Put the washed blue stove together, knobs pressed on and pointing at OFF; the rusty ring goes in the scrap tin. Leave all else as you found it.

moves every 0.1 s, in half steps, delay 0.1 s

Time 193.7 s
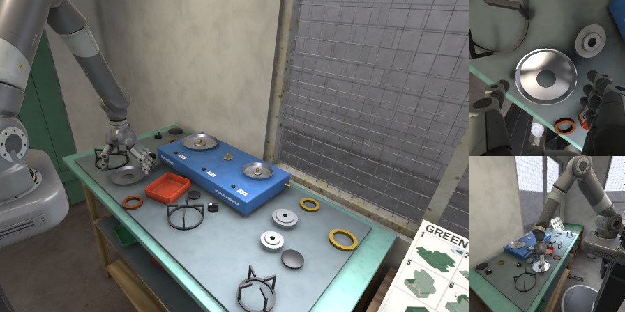C529 R400648488501600500600499501148t500414676i530584678m500584678r470584678e384494439

hold
hold
R500512500
R500524500
R502528501500498500500
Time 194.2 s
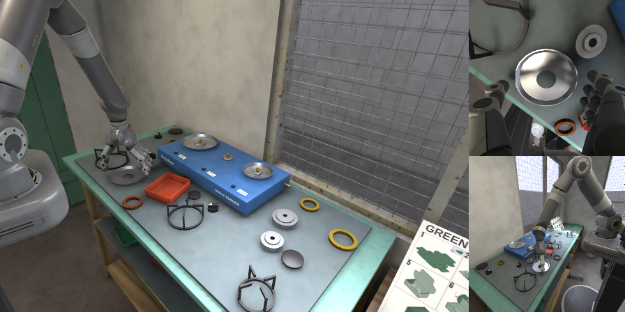C529 R400649488501600500600499501148t500413676i530585678m500584678r470584678e384495440

R502524501
R500518500
R500512500
hold
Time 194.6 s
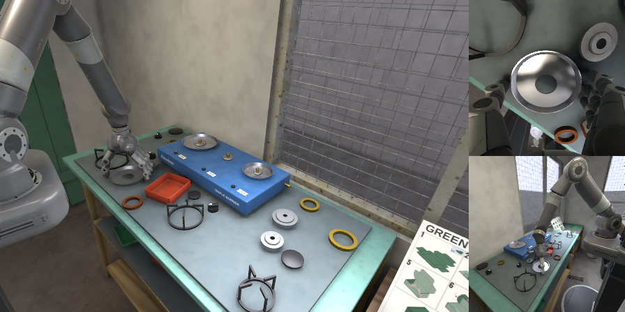C529 R400654489501600500600499502148t500413676i530585678m500584678r470584678e385498444

hold
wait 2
Rt500505500i500495500m500495500r500495500
Rt500506500r500494500
Ri500495500m500495500r500495500
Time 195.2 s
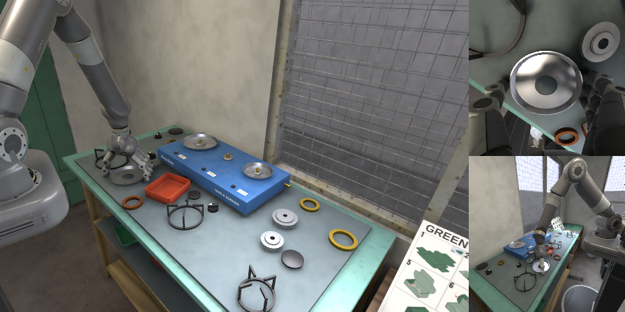C529 R400655489501600500600499502146t500414676i530583678m500583678r470583678e385499444

Rt500503500i500495500m500495500r500495500
Rt500497500i500495500m500499500r500495500
Ri500495500r500495500
Ri500495500m500501500r500495500
Ri500495500r500495500
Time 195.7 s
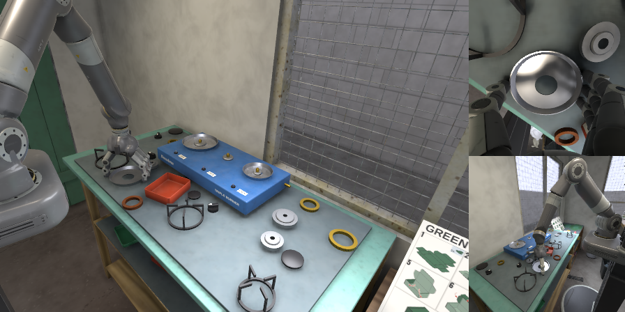C529 R400655489501600500600499502140t500415676i530574678m500579678r470574678e385499444

Ri500495500r500495500
Ri500495500r500495500
Ri500499500r500494500
Rt500507501i500499501m500498501r500499501
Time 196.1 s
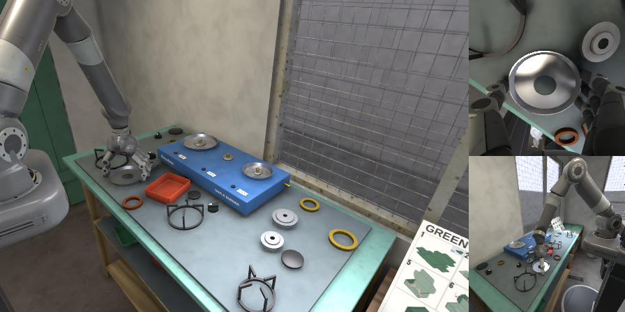C529 R400655489501600500600499502142t500414676i530569678m500579678r470569678e385499444

Rt500513502i500496501m500495501r500497501
Rt500518503i500493501m500492502r500494501
R500498500t500517503i500490501m500492502r500489501
R500486500t500517503i500488501m500492502r500488501
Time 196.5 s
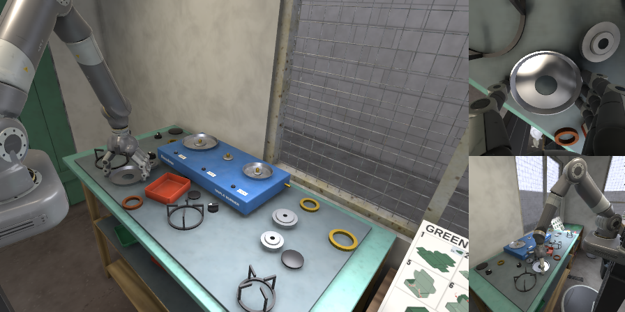C529 R400655489501600500600499502135t500419676i530571678m500577678r470570678e385499444

R501468498m500492501
R506440499
R514418500i500489501
R534412504
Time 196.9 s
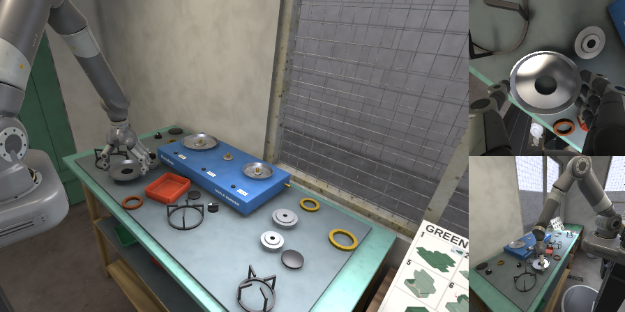C529 R401645489501600500600499502135t500418676i530570678m500576678r470569678e384494439

R555420509
R577440515
R593460516
R600478518
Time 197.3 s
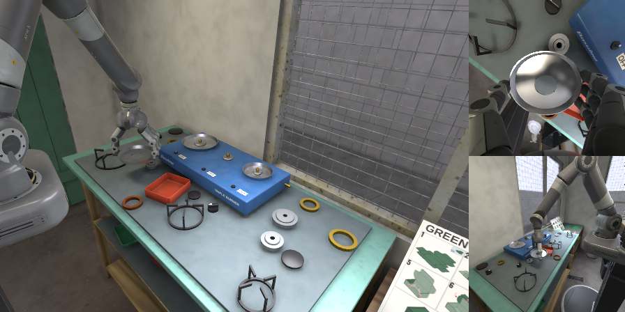C529 R415630491501600500600499502135t500418676i530570678m500576678r470569678e388487430

R602492517
R603498516
R603496516
R602496517
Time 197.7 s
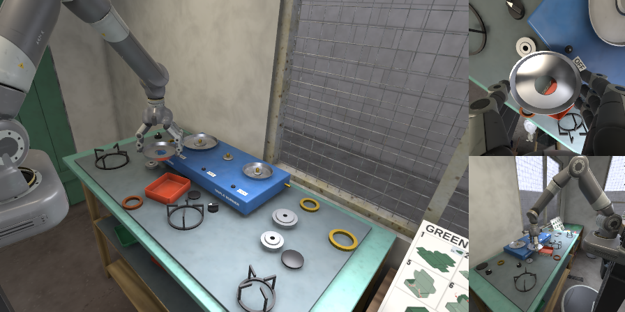C529 R438628494501600500600499502135t500418676i530570678m500576678r470569678e398490432

R602496517
R602498517
R603496516
R603496516
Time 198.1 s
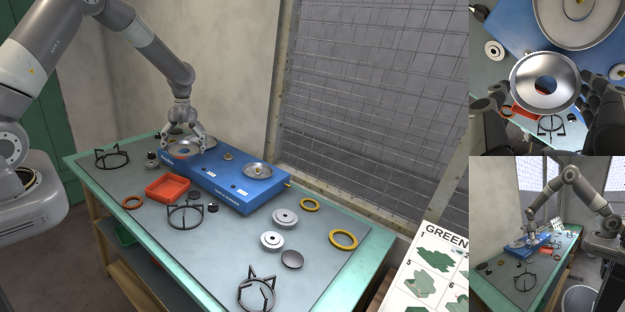C529 R461627498501600499600499502135t500418676i530570678m500576678r470569678e409498436

R602496517
R602496517
R601498516
R599502515
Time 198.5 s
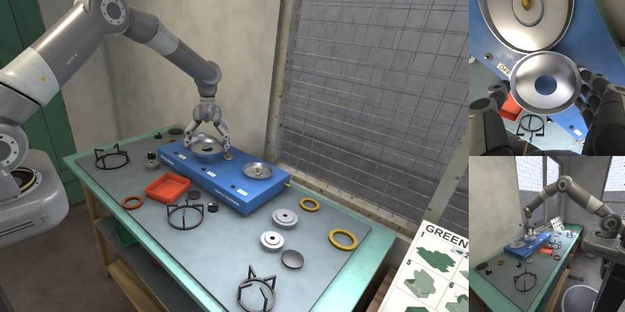C529 R484626502500600499600500502135t500418676i530570678m500576678r470569678e422508439

R593506513
R568510511
R540512506
R515506503
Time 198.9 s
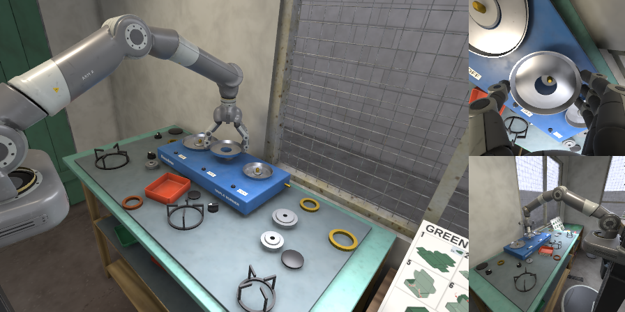C529 R501628504500600499600500502135t500418676i530570678m500576678r470569678e433522442

R503502502
R500500500
hold
hold
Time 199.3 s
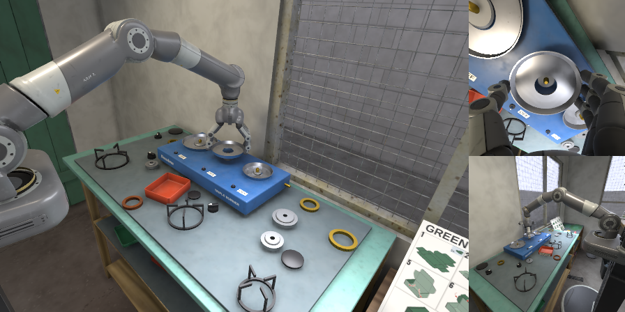C529 R502628505501600500600499502135t500418676i530570678m500576678r470569678e434524442

hold
R502514501
R502530501
R500536500
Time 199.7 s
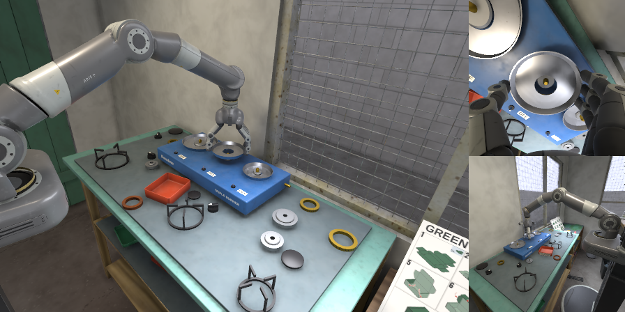C529 R503631505501600500600499502135t500418676i530570678m500576678r470569678e435524442

R500530500
R501522498
R501514498
R500508500
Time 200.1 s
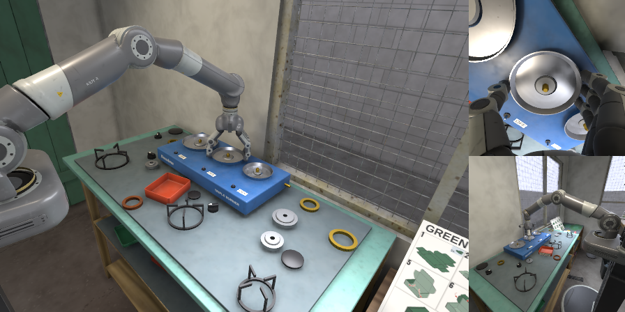C529 R503637505501600500600499502135t500418676i530570678m500576678r470569678e436528443

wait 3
Rt500509502i500495501m500497501r500495501
Rt500501500i500500501m500500501r500500501
Rt500499500i500502500m500502500r500502500
Rt500497500i500502500m500502500r500502500
Rt500496500i500503500m500503500r500503500
Rt500494500i500511500m500508500r500511500
Rt500494500i500514500m500509500r500512500
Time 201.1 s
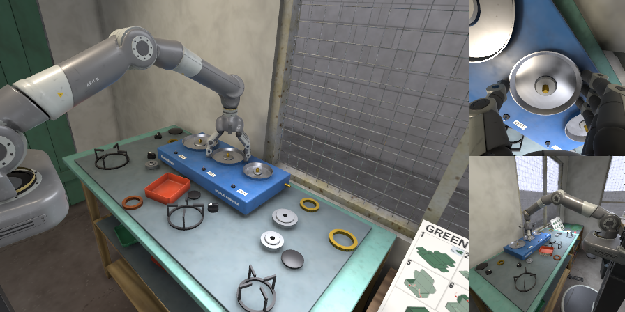C529 R503637505501600500600499502141t500415675i530573678m500579679r470572678e436528443

R500498500m500505500r500511500
R500492500
R500484500t500501501
R498472499t500503501
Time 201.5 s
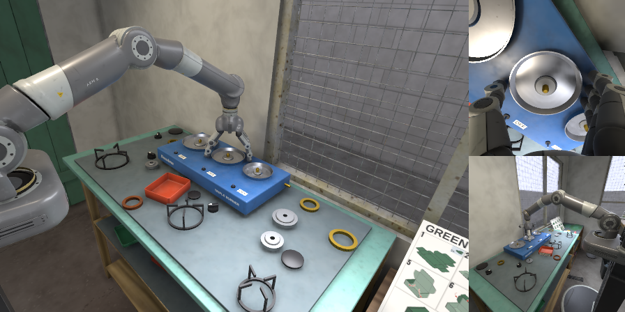C529 R503637505501600500600499502152t500409675i530587678m500587678r470586678e436528443

R498464499
R500466500
R501478498
R502488501
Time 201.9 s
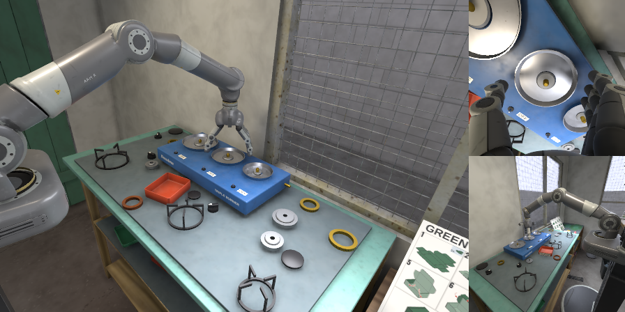C529 R503630505501600500600499502152t500411676i530587678m500587678r470586678e435525442

R500496500
hold
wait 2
Rt500499500i500506498r500506498
Rt500498500i500519492m500502500r500519492
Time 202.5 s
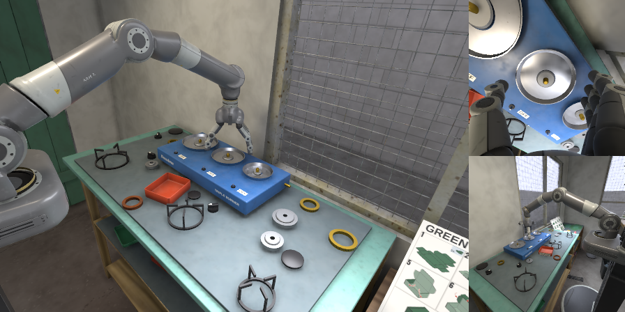C529 R503629505501600500600499502152t500411676i530587678m500587678r470586678e434524442

Rt500497500i500525488m500503500r500525488
Rt500497500i500526486m500503500r500527485
Ri500518488m500502500r500519488
Ri500513490r500511492
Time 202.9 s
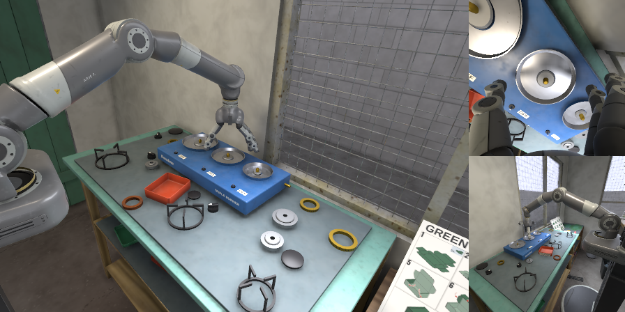C529 R503629505501600500600499502152t500408676i530615665m500590678r470614665e434524442

Rr500508494
Ri500503497
R499500497500502500500t500504500i500505496m500496500
R497500486500508500500t500512500m500488500
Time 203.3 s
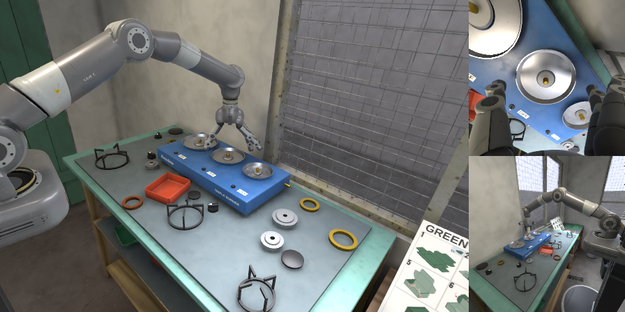C529 R503629505501600500600499502152t500408676i530619662m500591678r470625657e434524442

R495500472500514500500
R492502455500520500500t500510499m500490499
R490504447500526500500t500508499m500490499
R489504446500528500500t500507500m500489500
